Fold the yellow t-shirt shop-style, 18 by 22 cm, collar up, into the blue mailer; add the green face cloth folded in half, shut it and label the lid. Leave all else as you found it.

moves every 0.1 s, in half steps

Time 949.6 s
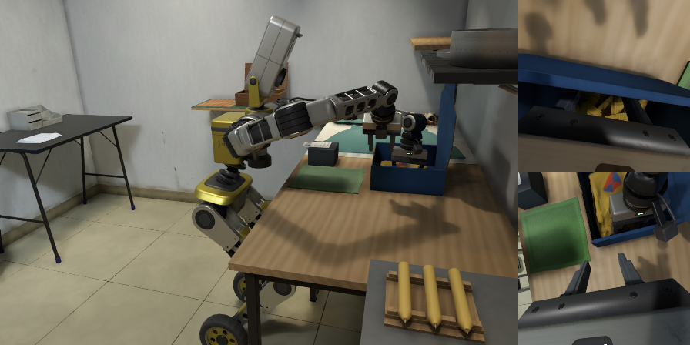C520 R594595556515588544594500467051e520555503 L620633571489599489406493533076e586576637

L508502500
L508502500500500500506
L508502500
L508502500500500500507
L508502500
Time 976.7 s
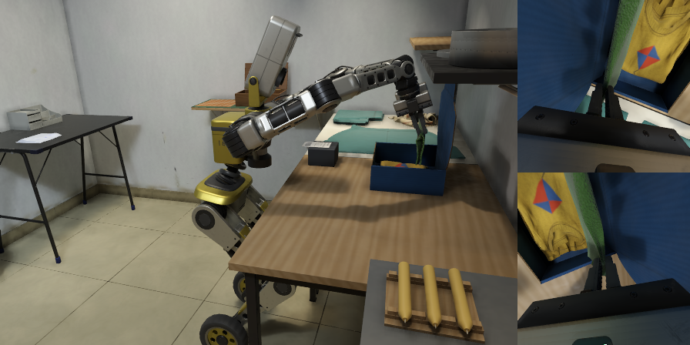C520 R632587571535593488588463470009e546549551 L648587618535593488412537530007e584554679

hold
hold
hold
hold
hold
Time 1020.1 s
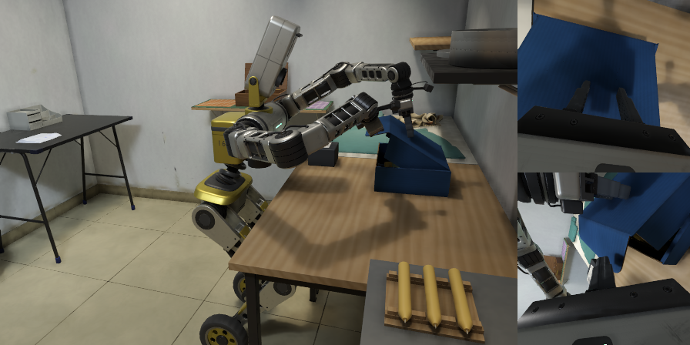C520 R592581581535548580535573441000e515572495 L629592589525597492467500406049e582546657

R520508555
R520512552
R514516532500500494500
R507520510497500489500
R503518500495500487500
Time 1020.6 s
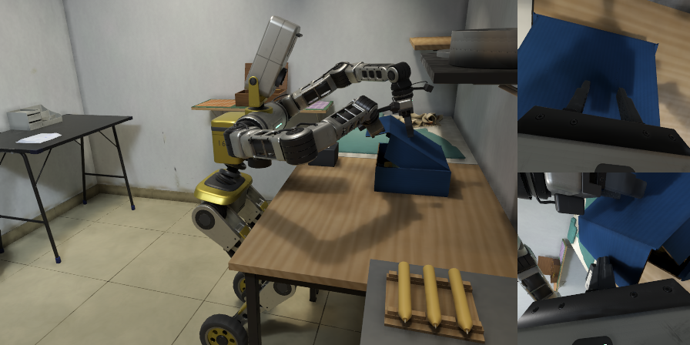C520 R596585589538548579538570440000e522572499 L629592589525597492467500406049e582546657

R503514497495500487500
R503514497497500486500
R504514498495500485500
R504512498494500486500
R506512497495500487500
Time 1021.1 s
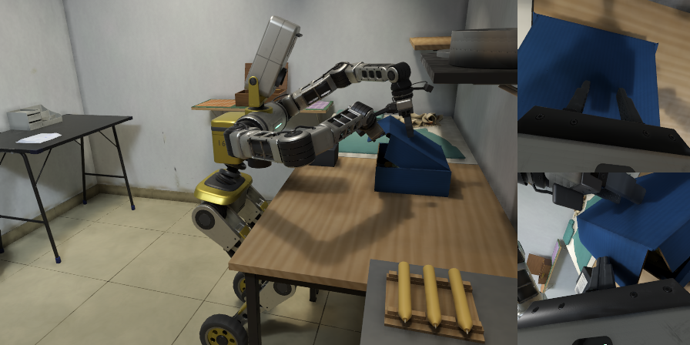C520 R597588589544546578547562437000e521573498 L629592589524597492467500406049e582546657

R506512497495500487500
R506512497495500487500
R507512498495500487500
R507512498495502487500
R507510498495502487500
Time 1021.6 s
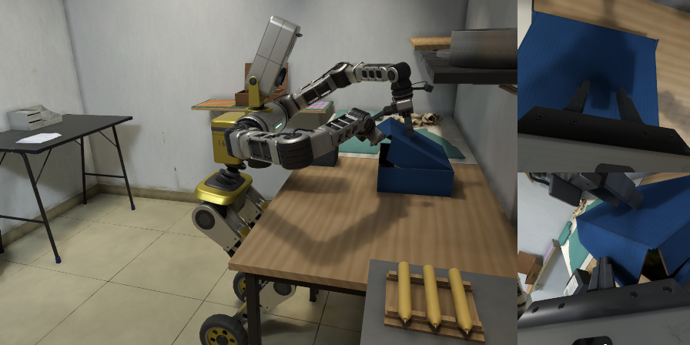C520 R598591588549543575554553434000e520575497 L629592589524597492467500406049e582546657

R508506497495500487500
R506506497497500492500
hold
hold
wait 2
L505498494496498502494
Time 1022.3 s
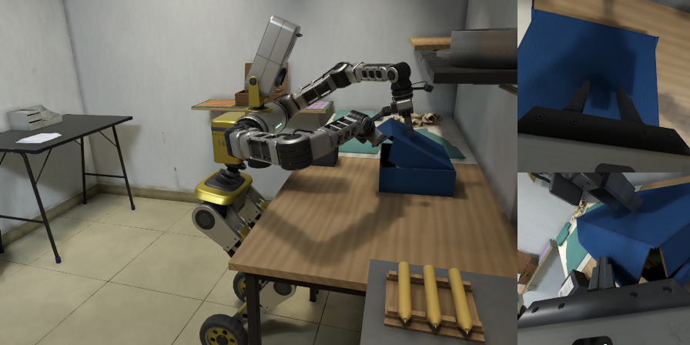C520 R599592588552542575556549434000e520575497 L629592589524597492467500406049e582546657

L510496490493498504486
L514498485492498506500
L516500485492498506491
L523502481487498505500
L529506475485498505492
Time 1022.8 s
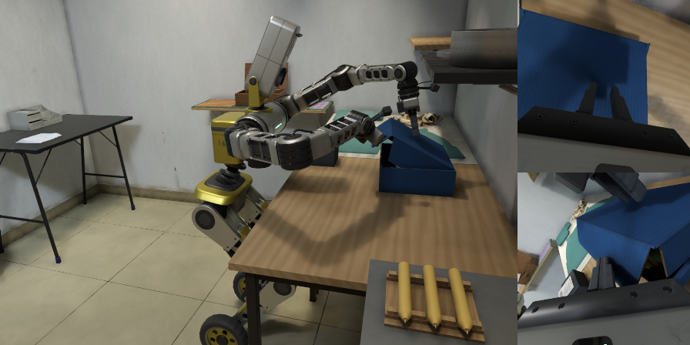C520 R599592588552542575556549434000e520575497 L633591586520597484469491405026e583549654

L534514469485498505500
L537518466485498505492
L539522468483498503500
L534522469484500502490
L526520475484500502500
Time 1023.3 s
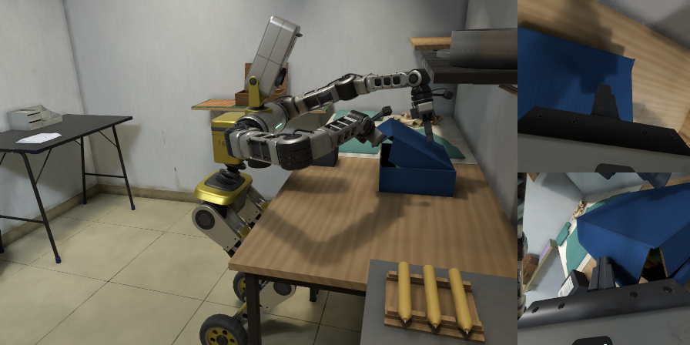C520 R599592588552542575556549434000e520575497 L643596577516594470471475407000e585558645

L518518481486498503500
L511516491490498502500
L503514497
L500510500
L500510500
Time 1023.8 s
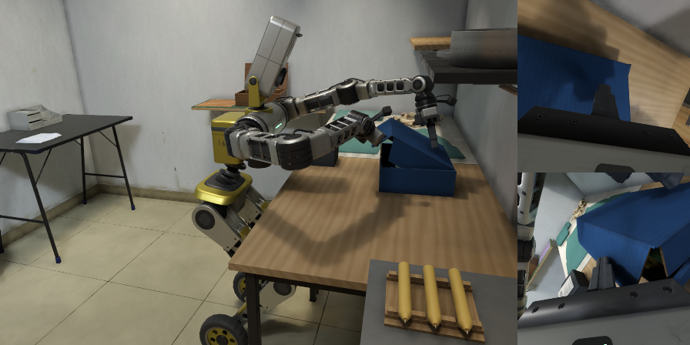C520 R599592588552542575556549434000e520575497 L645600575515592463472468409000e586562645

L499512501
L499510501
hold
L500502500
hold
hold
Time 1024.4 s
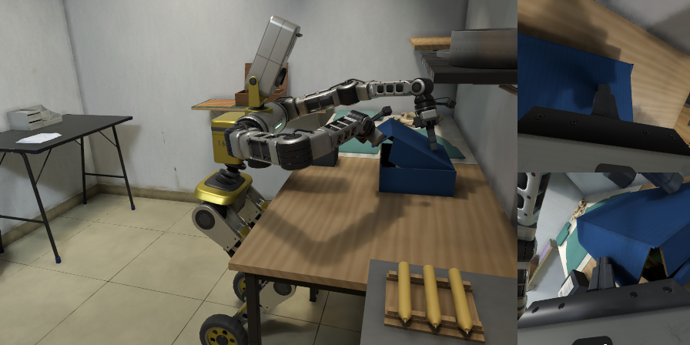C520 R599592588552542575556549434000e520575497 L645602575515592463472468409000e587563646

R501500501500498500500
R501502501500496500500 L500502500
R503504500500496497500 L500504500
R504508498498498493500 L499504501
R507508498498500493500
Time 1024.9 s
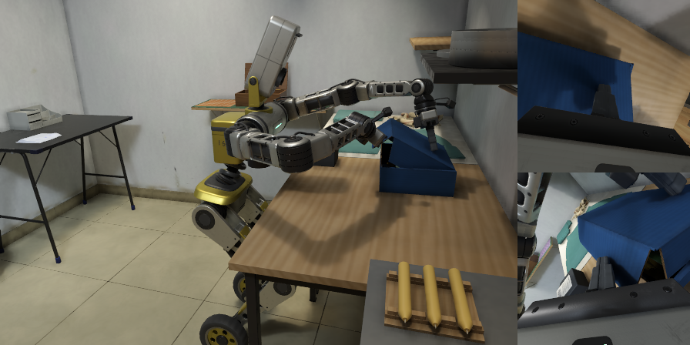C520 R600593588551541576560547435000e520577497 L645603575516592463472468409000e587563647

R508508497497502494500
R508508497497502494500
R508508497498500493500
R508508497500500494500
R510508498498500496500
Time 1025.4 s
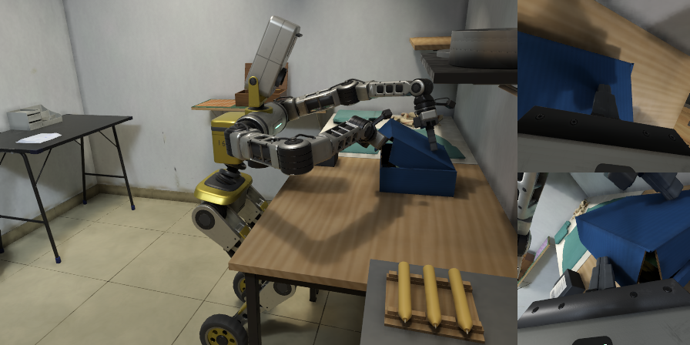C520 R601595588553539575562543434000e520578496 L645603575516592463472468409000e587563647

R511506497497502494500
R511506497498502493500
R508504497498500493500
R508504497498500493500
R508504497
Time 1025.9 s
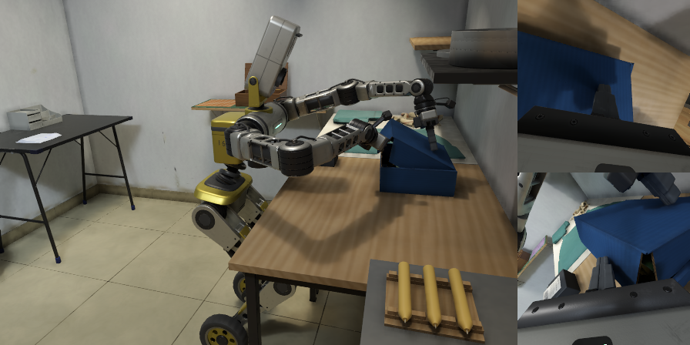C520 R603596587555538575564538434000e520579497 L645603575516592463472468409000e587563647

Re501492501
hold
hold
R506502497499502499500
R508504497498502496500
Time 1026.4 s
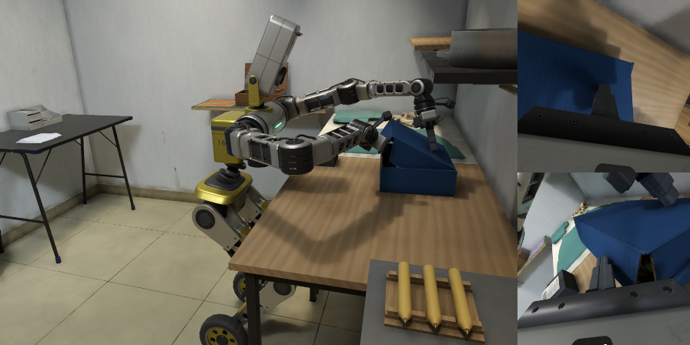C520 R603597587555538574564537433000e520578497 L645603575516592463472468409000e587562647

R510504495498502493500
R510504495498502493500
R510506495498502493500
R510510495497502492500
R510514495495500490500 L496506499
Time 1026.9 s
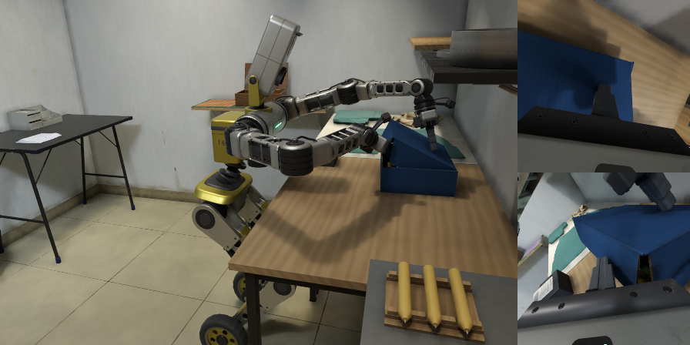C520 R604598587558535574567531432000e520579496 L645603575516592463472469409000e587562647

R510514495497500489500
R511514497497502489500 L496506499
R508514497497502489500 L496506499
R508514497497502489500 L496506499
R506514497497502492500 L496506499
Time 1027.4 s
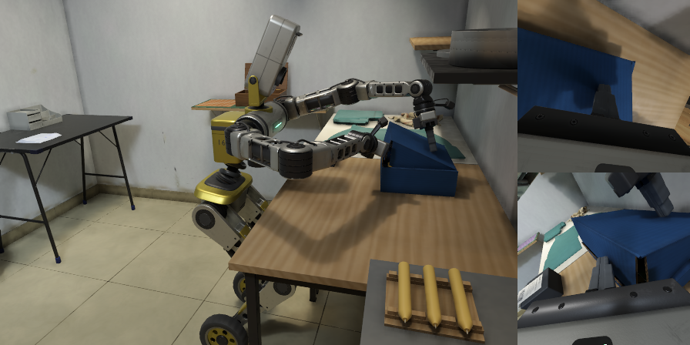C520 R605602586561531573570522432000e520581496 L644604575516592463472469409000e587562648

R504508498498502496500
hold
hold
hold
R503506497 L496504499
R503512497 L496506499
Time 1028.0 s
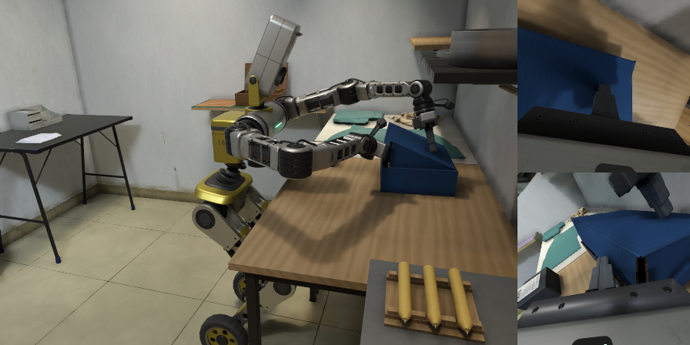C520 R605602587562530572570520432000e520581496 L644604575516592463472469409000e588562648

R503514497 L496508499
R503514497 L496508499
R501514499 L496508499
R501514499 L496508499
R503512497
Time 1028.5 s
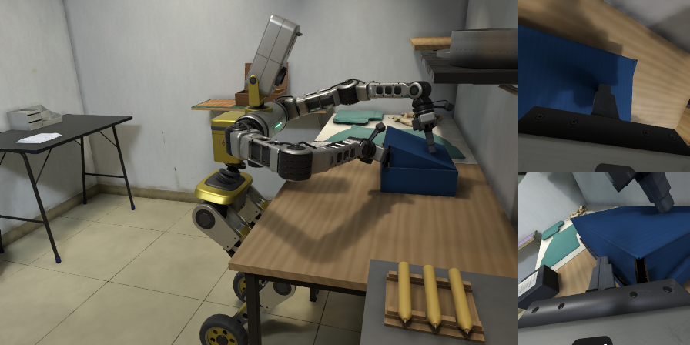C520 R605606587562530572570520431000e520583496 L644605575516592463472469409000e588563649

R504514498 L496506499
R504514498 L496508499
R504514498
R504508498 L497506500
hold
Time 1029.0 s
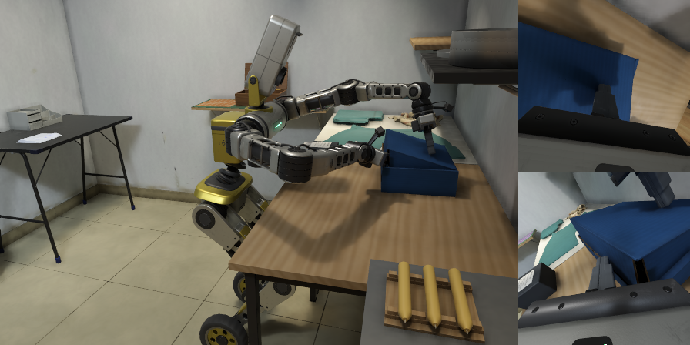C520 R604609587562531572570520431000e520584496 L643606575516592463472469409000e588563650

hold
hold
R496498499 L499502499
R486496500e493494493
R482496499e487492493 L499504499e496496496
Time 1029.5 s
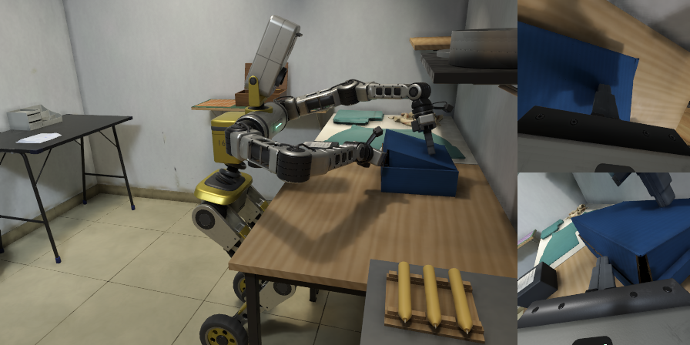C520 R602609587562531572570520431000e519583496 L643606575516592463472468409000e588563650

R477496498499500499500 L497506500
R479494494494502497500 L497508500
R480494489490504499500 L497510500
R480494484487506499500 L497512500
R478492480487506499500 L497514500
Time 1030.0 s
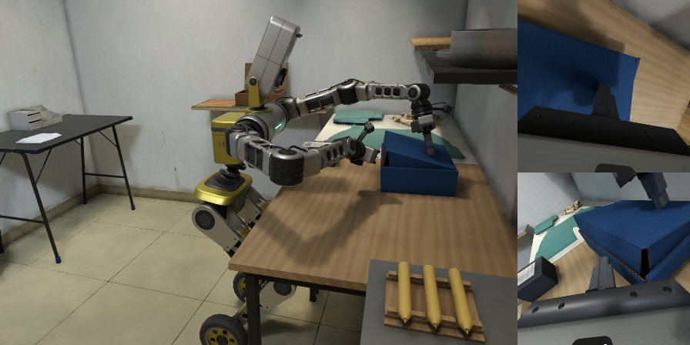C520 R596607584565535567567514427000e514584493 L643607575516592463472468409000e588563650

R476490472487504499500 L499512499
R475488468489504498500 L499512499
R475486465489504498500e463474487 L499512499
R476484461487504499500e460472487 L499512499
R475482457487506499500 L499512499
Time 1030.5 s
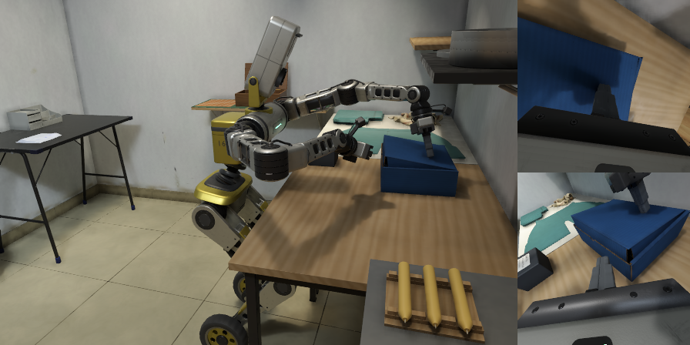C520 R589603574568542560564504424000e504579489 L643608576516592463472468409000e588563651

R475484457487506499500 L499510499
R485490472 L500510500
R495496490
hold
hold
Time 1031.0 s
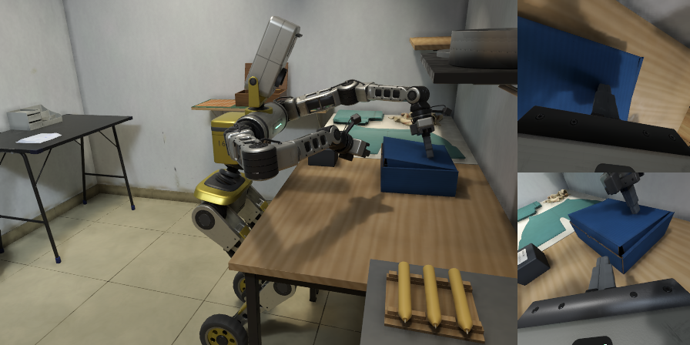C520 R586601569570544556563500422000e497577487 L642609576516592463472468409000e588563651

R523498525497506503500
R543496548496512504500
R551496556496516504500
R553494552497518506500e589486542
R557496550497516506500e587484551
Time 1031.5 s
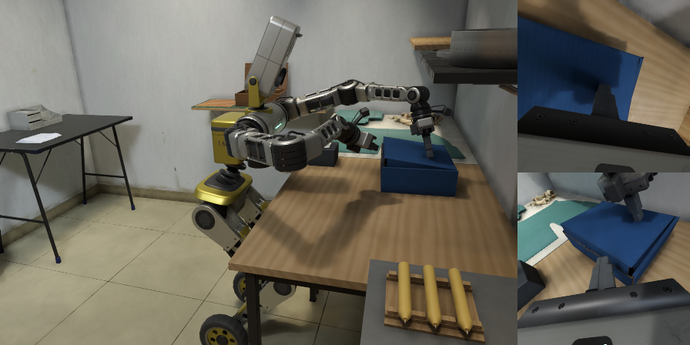C520 R598600582574549546553500415000e516575494 L642609576515592463472468409000e588563651

R560500550497514503500e580492553
R561502549497514503500e576494560
R560502545499514504500e566494559
R548500534499514504500
R533502523497514503500
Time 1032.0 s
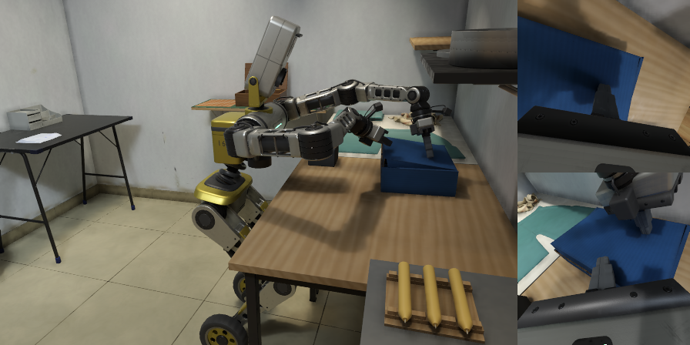C520 R613600593577553535541500409000e535573509 L642609576515592463472468409000e588563651

R517506514499508501500
R504510507
R499516501
R499520501
R499518501
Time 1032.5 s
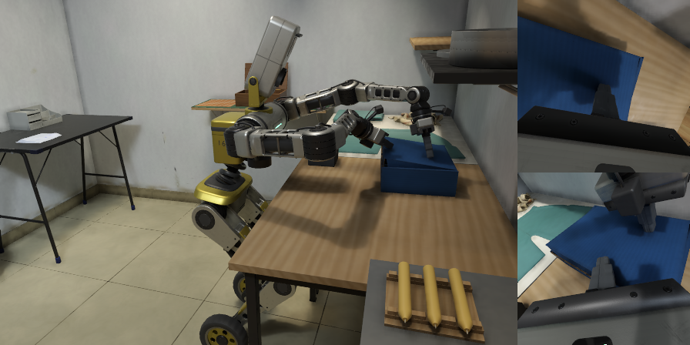C520 R614604595578553533539500408000e538575512 L642609576515592463472468409000e588563651

R497514500
R499512499
R500512500
R500512500
R499510501
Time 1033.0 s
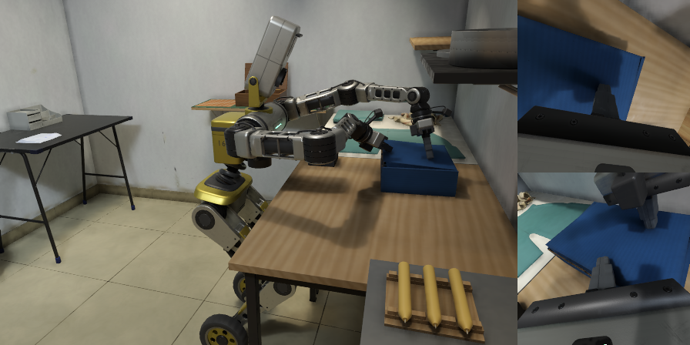C520 R614607595578553533539500408000e538577512 L642610576515592464472469409000e588564651

R500506500
hold
hold
R500506500
R500508500
R500510500
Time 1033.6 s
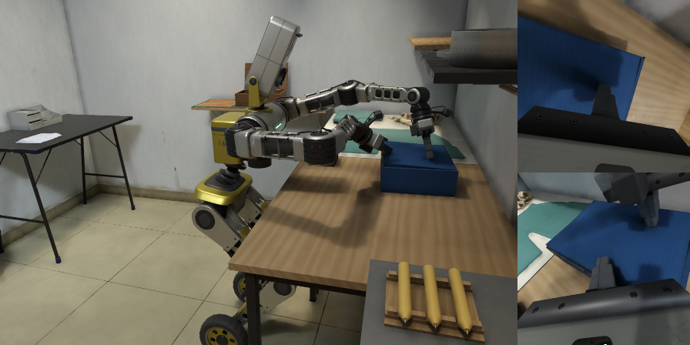C520 R614608595578553533539500408000e538578512 L643610576515592463472468409000e588564651

R500510500
R500512500
R500510500
R500510500
R500510500e500498500
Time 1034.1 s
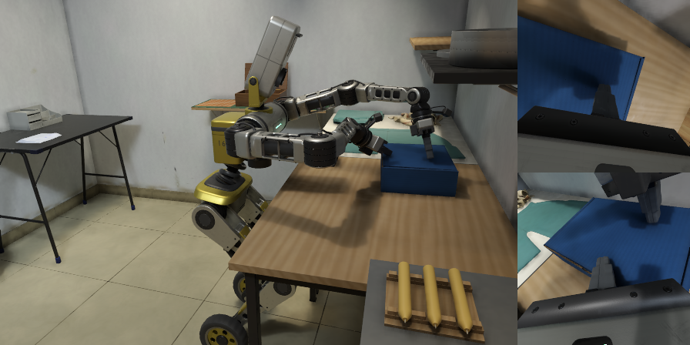C520 R614611595578553533539500408000e538580512 L643610576515592463472468409000e588564651

hold
hold
R500504500
hold
R500506500
